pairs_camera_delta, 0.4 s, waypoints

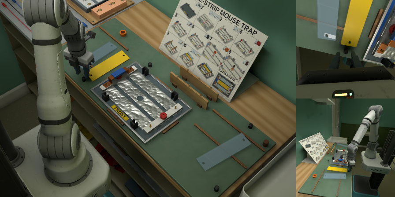R -268 -104 1531, 1 63 78, 87 37 -31, 34. Base. Camera 1181, -1 -63 -78

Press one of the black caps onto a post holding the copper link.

position x=+1 y=+20 z=+23 rotation rx=+0.0 ry=-0.1 rz=+0.0 | base forward=+0 left=+0 turn_left=+0.0
